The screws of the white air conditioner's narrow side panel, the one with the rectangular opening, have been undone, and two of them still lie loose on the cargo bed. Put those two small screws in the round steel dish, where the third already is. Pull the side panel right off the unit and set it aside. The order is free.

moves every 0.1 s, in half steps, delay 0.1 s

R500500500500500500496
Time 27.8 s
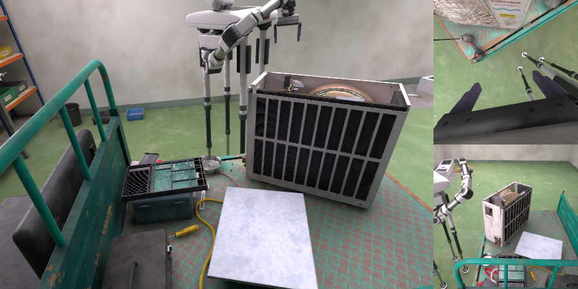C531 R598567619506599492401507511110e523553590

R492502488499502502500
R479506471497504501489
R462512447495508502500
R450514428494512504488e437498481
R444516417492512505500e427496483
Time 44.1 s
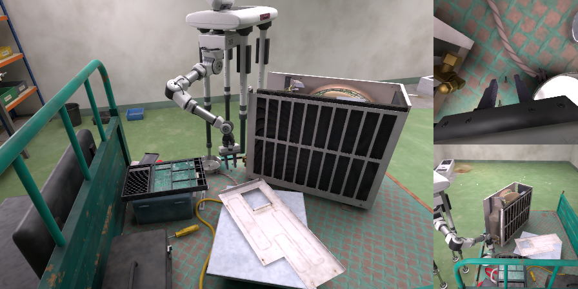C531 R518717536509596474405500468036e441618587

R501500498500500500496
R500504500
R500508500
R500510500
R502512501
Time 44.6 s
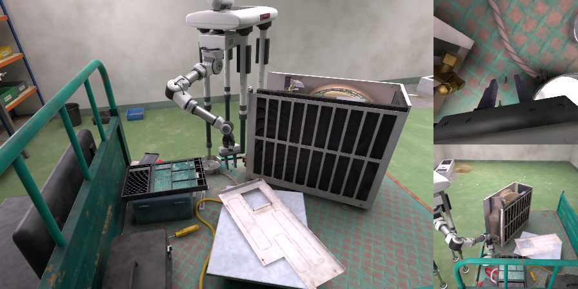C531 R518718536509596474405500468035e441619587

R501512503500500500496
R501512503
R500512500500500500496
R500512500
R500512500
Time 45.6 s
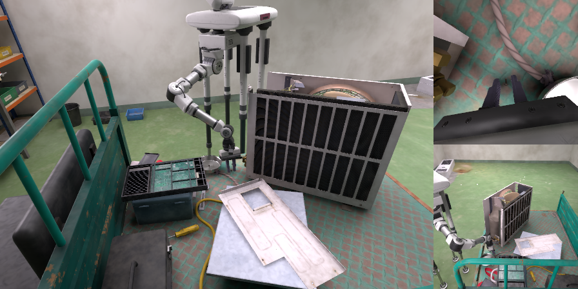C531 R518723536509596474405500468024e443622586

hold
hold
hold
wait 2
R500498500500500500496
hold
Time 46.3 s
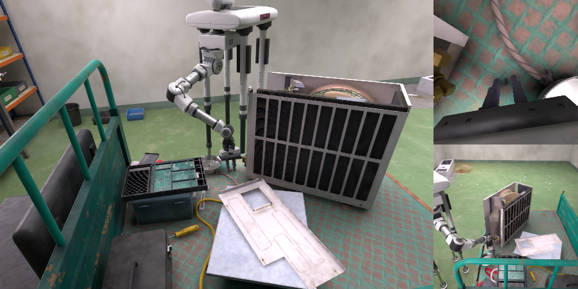C531 R518723536509596474405500468024e442622587

hold
hold
R500500500500500500496
R500500500500500500496
R500500500500500500496
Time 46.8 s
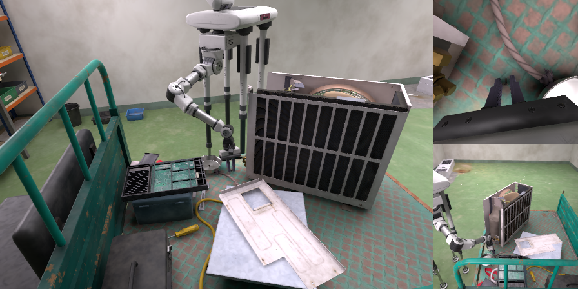C531 R518723536509596474405500468018e442622587

R500500500500500500496
R500500500500500500496
R500500500500500500497
R500500500500500500497
hold
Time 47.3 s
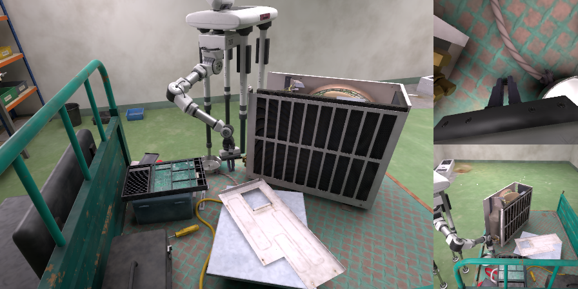C531 R518723536509596474405500468010e442622587

hold
R500500500500500500506
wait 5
R500478500
R498452499
R485432501
R470430501
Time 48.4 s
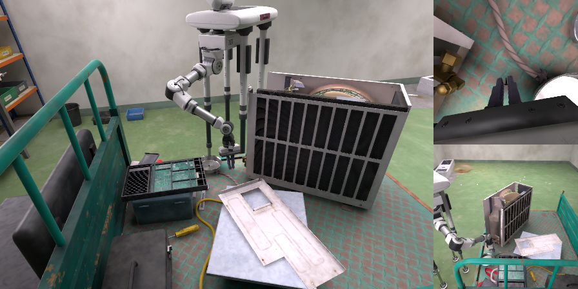C531 R518716536509596474405500468010e441619587

R437454502
R411484505500500500500
R400502505
R405508503e451482550
R425508502e467486537
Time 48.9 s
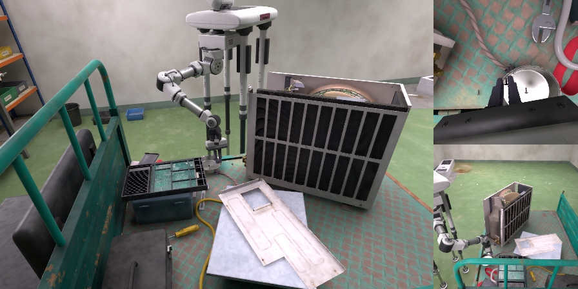C531 R500708537509596474405500468010e428610597

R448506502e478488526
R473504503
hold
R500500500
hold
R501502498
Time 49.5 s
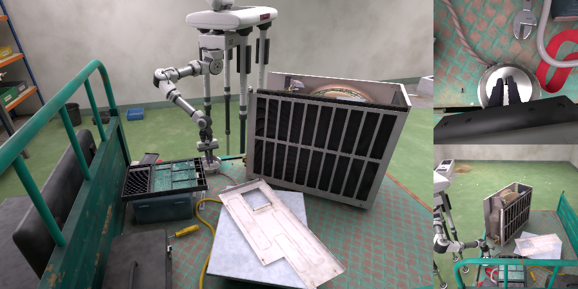C531 R488709538509596474405500468010e423607603

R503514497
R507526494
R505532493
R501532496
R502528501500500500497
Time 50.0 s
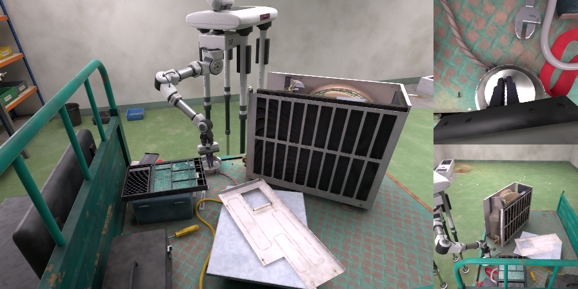C531 R489715537509596474405500468006e424611601

R502522501500500500517
R500514500
hold
hold
hold
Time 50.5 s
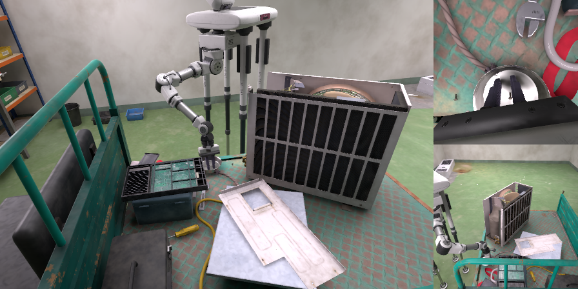C531 R490717537509596473405500468023e425614601

hold
hold
hold
R499488502
R501466503501502498504
R511444506501502498500
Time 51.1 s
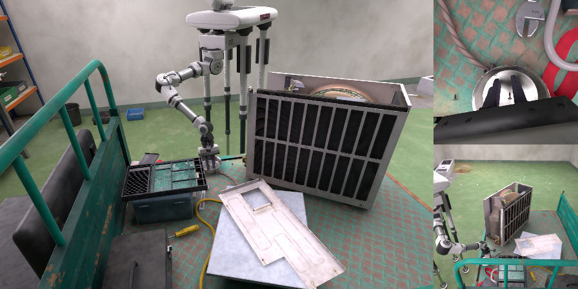C531 R489717537509596474405500468023e425613601

R526436516501502498507
R552454526500504500500e509472486
R575478534500506500510
R587492541500508500500
R589498542500508500500
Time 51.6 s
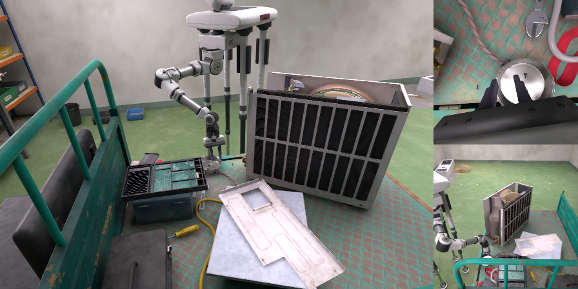C531 R500705542509596473404501471033e426607599

R583510540498506499500
R572522536498506499500
R547542524
R524558511500502500503
R509556504
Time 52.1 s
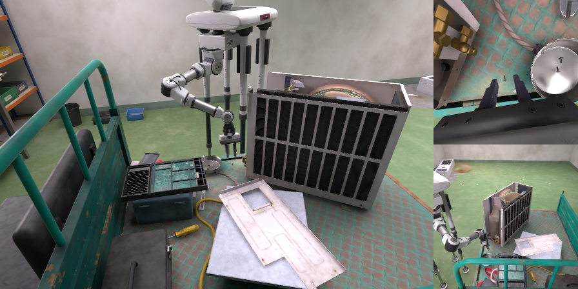C531 R519709551507596472403501477033e435617591

R504540501
R499522502
hold
hold
hold
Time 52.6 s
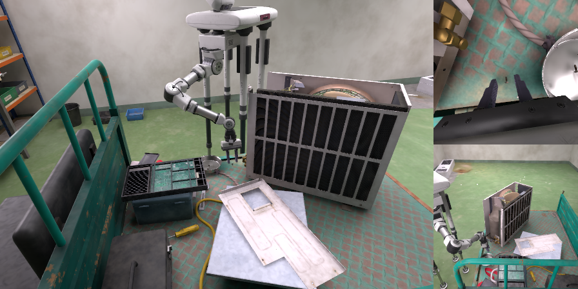C531 R521718552507596472403501477036e438623590

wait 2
R500510500500500500496
R502520501e508506496
R502520501
R500514500
R500508500500500500496
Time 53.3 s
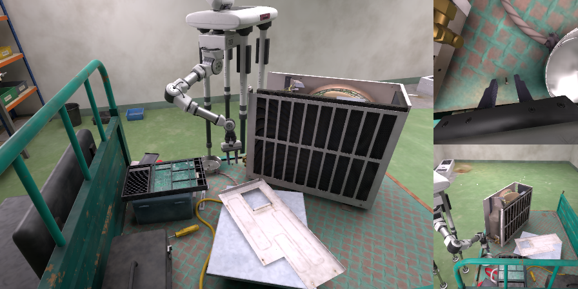C531 R521721552507596472403501477032e439624590

hold
R500500500500500500496
hold
R500500500500500500496
hold
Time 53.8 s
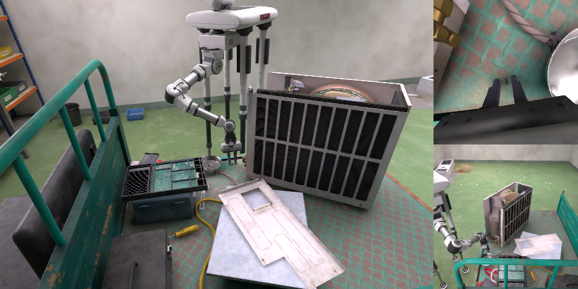C531 R521722552507596472403501477024e439625590

R500500500500500500496
hold
R500500500500500500496
hold
R500500500500500500497
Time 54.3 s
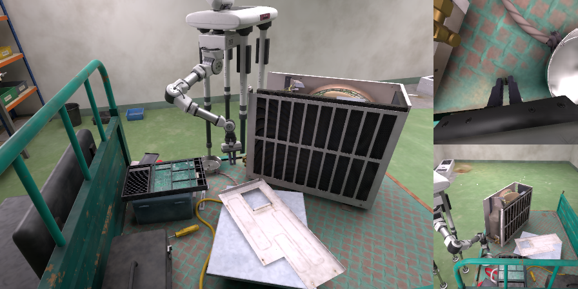C531 R521722552507596472403501477012e439625590

hold
R500500500500500500497
hold
hold
R498500499500500500506
hold
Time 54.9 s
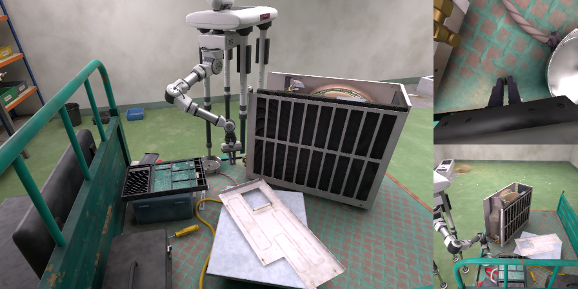C531 R521722552507596472403501477010e439625590

R500500500
hold
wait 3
R500476500
R497448501
R483430500
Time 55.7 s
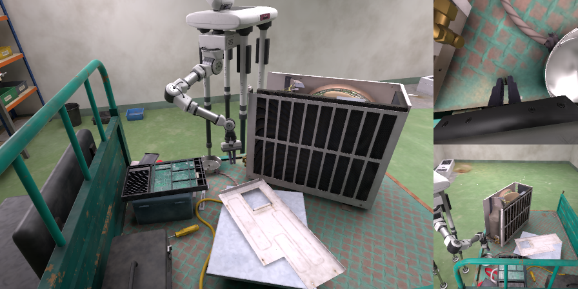C531 R521719552507596472403501477010e438624590

R462430499
R431456496
R406486495e442456553
R394504497e443466560
R399508496e450472558
